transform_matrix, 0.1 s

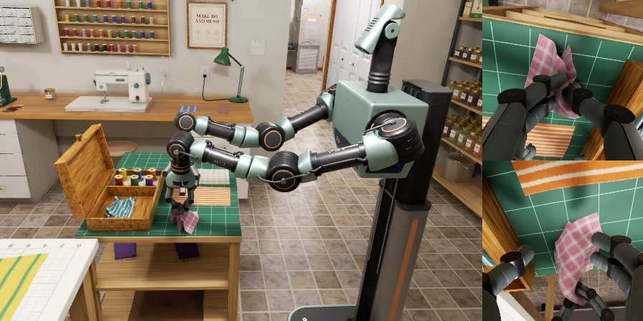R 678 -65 954, 6 25 -97, -99 14 -2, 60, tips 0 -39 145, 12 38 146, -12 38 146. L 672 50 940, 4 -14 -99, 99 10 3, 0, tips 0 7 146, 12 -4 148, -12 -4 146. Base. Camera 570 1143 1582, -8 -92 -40, -100 7 3
right matrix: -0.134 -0.989 0.059 0.678 -0.958 0.145 0.247 -0.065 -0.253 -0.023 -0.967 0.954; gripper: 0.060; thumb: 0.000 -0.039 0.145; index: 0.012 0.038 0.146; middle: -0.012 0.038 0.146
left matrix: -0.099 0.994 0.045 0.672 0.985 0.104 -0.139 0.050 -0.142 0.030 -0.989 0.940; gripper: 0.000; thumb: 0.000 0.007 0.146; index: 0.012 -0.004 0.148; middle: -0.012 -0.004 0.146
base: 0.000 0.000 0.000

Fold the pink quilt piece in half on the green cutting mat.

right matrix: -0.129 -0.989 0.079 0.686 -0.967 0.143 0.213 -0.064 -0.222 -0.049 -0.974 0.954; thumb: 0.000 -0.040 0.145
left matrix: -0.097 0.993 0.064 0.679 0.986 0.105 -0.126 0.051 -0.132 0.051 -0.990 0.936; thumb: 0.000 -0.008 0.139; index: 0.012 0.010 0.141; middle: -0.012 0.006 0.142
